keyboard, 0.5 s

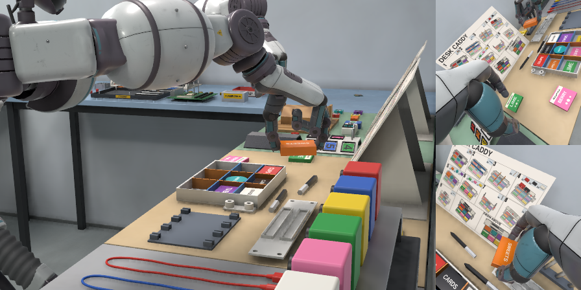R 152 269 1138, 4 96 26, 100 -2 -6, 41, tips 22 15 153, 22 98 155, 8 55 79. L 129 237 1577, -1 100 0, -57 0 82, 35, tips 22 -20 153, 21 -95 155, 9 -54 93. Base. Camera 406, 0 23 97, 100 2 0

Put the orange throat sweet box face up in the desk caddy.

R> a40 w97 i1 q35 x15 L> d2 f11 w5 x1
